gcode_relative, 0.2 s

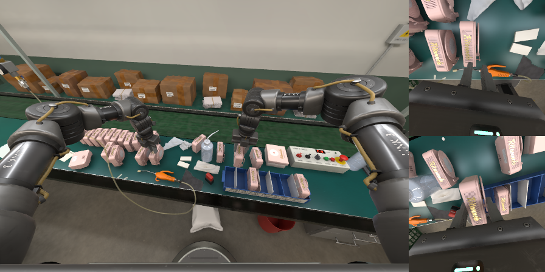R 565 -185 195, 1 0 -100, -19 -98 0, 41. L 611 288 134, 0 0 -100, -38 -93 0, 20. Base. Head 0 46. Camera 131 -1 745, 70 0 -72, 0 -100 0

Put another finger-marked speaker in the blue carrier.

T1 G91 G1 X-40.2 Y-8.4 Z-1.1 A0.0 B-0.2 C1.0 S35.3
